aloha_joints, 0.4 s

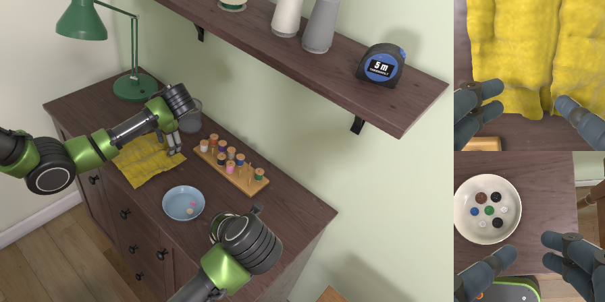R joints 3 5 118 45 -106 90, 533 -161 122, 36 5 -93, 15 -99 1, 22, tips 0 -20 145, 12 19 147, -12 19 147. L joints -2 23 81 -42 -103 -98, 606 274 44, 0 1 -100, 0 100 1, 48, tips 0 33 145, 12 -32 146, -12 -32 147. Torso joints 606. Camera 229 -405 823, 48 51 -72, 78 -62 8
[-0.038, 0.409, 1.415, -0.729, -1.790, -1.708, 0.38, 0.000, 0.033, 0.145, 0.012, -0.032, 0.146, -0.012, -0.032, 0.147, 0.053, 0.094, 2.052, 0.783, -1.843, 1.574, 0.18, 0.000, -0.020, 0.145, 0.012, 0.019, 0.147, -0.012, 0.019, 0.147, 0.606]

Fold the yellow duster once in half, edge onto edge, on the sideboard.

[0.012, 0.411, 1.339, -0.693, -1.700, -1.691, 0.38, 0.000, 0.033, 0.145, 0.012, -0.032, 0.146, -0.012, -0.032, 0.147, 0.053, 0.094, 2.052, 0.783, -1.843, 1.574, 0.18, 0.000, -0.020, 0.145, 0.012, 0.019, 0.147, -0.012, 0.020, 0.147, 0.606]
